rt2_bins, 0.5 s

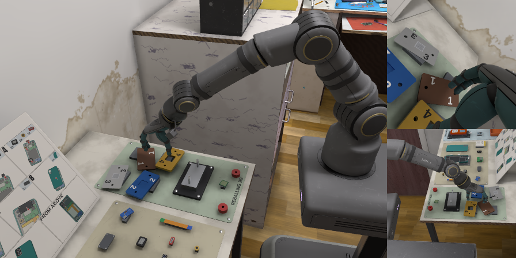R 584 66 59, -4 0 -100, 98 -21 -4, 61, tips 12 3 105, 18 77 105, 3 77 105. Base. Camera 309 728 660, 19 -78 -60, -98 -21 -4

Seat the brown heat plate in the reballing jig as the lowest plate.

0 134 125 108 132 145 141 35 128 128 128 128 128 128 128 128 128 128 128 128
